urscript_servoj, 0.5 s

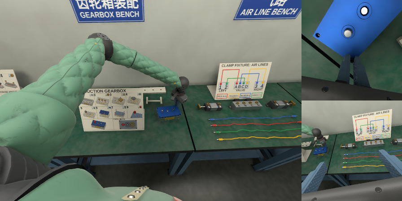R joints -13 48 69 135 -81 92 -9, 421 -583 1372, 77 40 -50, 46 -89 1, 110. L joints 89 20 -120 91 -92 60 -147, 770 -7 887, 0 0 -100, 63 77 0, 8. Torso joints 828. Base. Head 16 47. Camera 138 16 1586, 65 19 -74, 28 -96 -1
servoj([-0.2328, 0.8294, 1.1990, 2.3610, -1.4096, 1.6078, -0.1582]) # right
rq_move(0) # right
servoj([1.5567, 0.3432, -2.0907, 1.5830, -1.6026, 1.0420, -2.5742]) # left
rq_move(235) # left
set_torso([0.828])
set_base([0.000, 0.000, 0.0000])
set_head([0.2792, 0.8204])

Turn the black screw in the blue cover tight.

servoj([1.5645, 0.3398, -2.0989, 1.5841, -1.5933, 1.0371, -2.9222]) # left
rq_move(255) # left
set_base([0.000, 0.000, 0.0001])
set_head([0.2782, 0.8202])
